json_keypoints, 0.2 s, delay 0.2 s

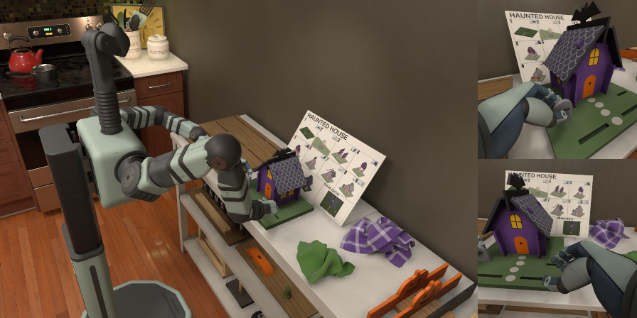R 463 -277 85, 24 67 -71, 94 -34 0, 28, tips 13 19 104, 18 59 106, 3 60 105, -10 60 102. L 525 -69 56, 0 -74 -67, -100 6 -7, 6, tips 13 -32 104, 18 -51 105, 4 -50 103, -10 -58 103. Base. Camera -160 -1091 943, 45 71 -54, 85 -52 3
{"right": {"points": [433.9, -357.2, 169.7, 440.2, -269.1, 85.0, 485.3, -285.3, 85.1], "thumb": [12.9, 19.0, 104.3], "index": [17.6, 59.2, 105.8], "middle": [3.1, 60.1, 105.1], "ring": [-10.4, 60.1, 102.4]}, "left": {"points": [525.1, 19.3, 137.2, 511.7, -68.5, 55.5, 537.9, -70.2, 57.2], "thumb": [13.3, -31.9, 104.1], "index": [18.1, -51.4, 105.0], "middle": [3.6, -50.3, 103.4], "ring": [-10.3, -58.2, 102.6]}, "base": [0.0, 0.0, 0.000]}

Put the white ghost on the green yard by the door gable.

{"right": {"points": [465.6, -248.8, 178.8, 464.3, -160.3, 94.3, 510.8, -172.8, 94.2], "thumb": [12.7, 19.2, 104.3], "index": [17.6, 59.1, 105.8], "middle": [3.7, 60.0, 104.5], "ring": [-10.4, 60.0, 102.5]}, "left": {"points": [524.5, 37.0, 149.6, 499.9, -50.4, 67.3, 548.7, -53.6, 70.7], "thumb": [12.3, -18.9, 104.1], "index": [18.1, -59.2, 105.0], "middle": [3.6, -61.4, 104.5], "ring": [-10.4, -64.6, 102.6]}, "base": [-0.1, -0.1, 0.000]}
